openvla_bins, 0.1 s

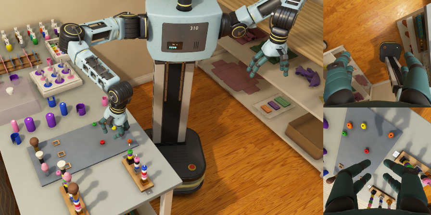R -190 91 1273, -22 65 73, 86 48 -16, 26, tips 18 -21 131, 19 22 131, -19 22 131, -19 -22 131. L 400 -138 1226, -4 73 68, -99 4 -10, 112, tips 19 66 131, 19 -66 131, -19 -66 131, -19 66 131. Base. Camera 1076, 4 -73 -68

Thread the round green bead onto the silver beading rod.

122 126 135 125 135 140 61 128 128 128 128 128 128 128 128 128 128 128 128 128 128 128 128 128 128 255 128 128 128 128 128 128 128 128 128 128 128 128 128 128 128
